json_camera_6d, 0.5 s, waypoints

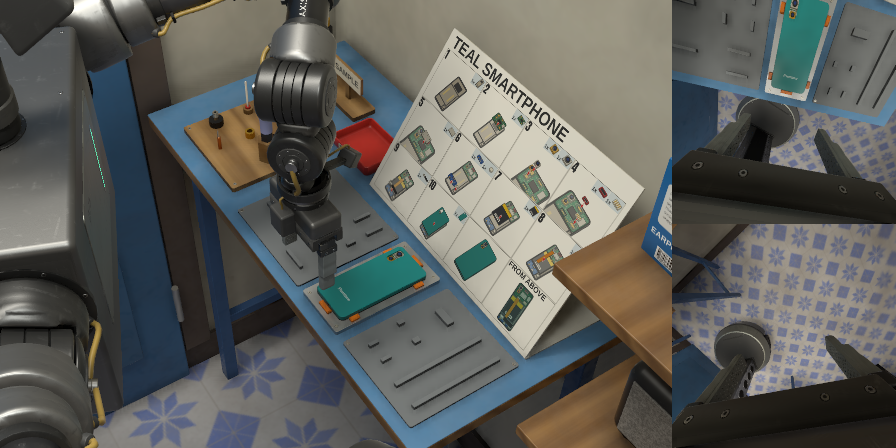R 67 402 838, 1 70 72, 19 70 -69, 110. L -39 46 1326, 1 70 72, 54 60 -59, 89. Base. Camera 1939, -1 -70 -72
{"right": {"position": [0.067, 0.402, 0.838], "rotation": [0.982, -0.140, 0.124, 0.187, 0.704, -0.685], "gripper": 0.110}, "left": {"position": [-0.039, 0.046, 1.326], "rotation": [0.844, -0.391, 0.367, 0.536, 0.600, -0.594], "gripper": 0.089}, "base": [0.000, 0.000, 0.000]}

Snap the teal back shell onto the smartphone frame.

{"done": true}
